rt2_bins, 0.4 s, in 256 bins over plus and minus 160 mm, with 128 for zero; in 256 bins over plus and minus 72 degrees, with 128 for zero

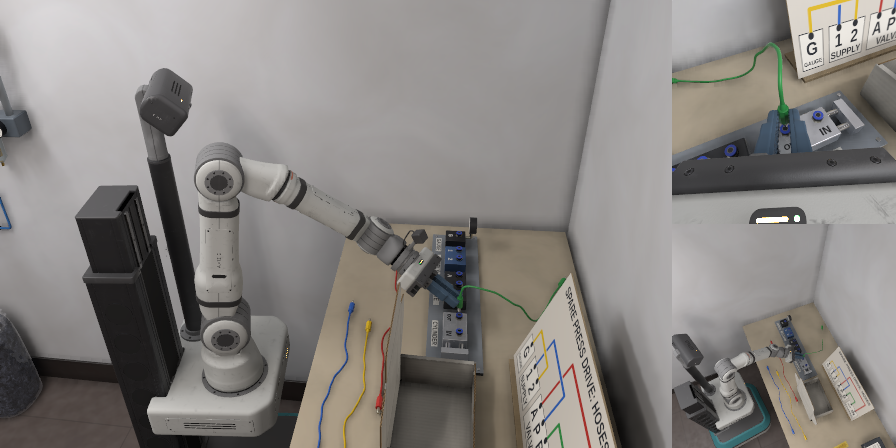R 587 -16 85, 78 -38 -49, -44 -90 0, 11. Base. Camera 437 -1088 965, -8 84 -54, 100 7 -5

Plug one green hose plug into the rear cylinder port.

0 128 128 117 128 128 128 255 128 128 128
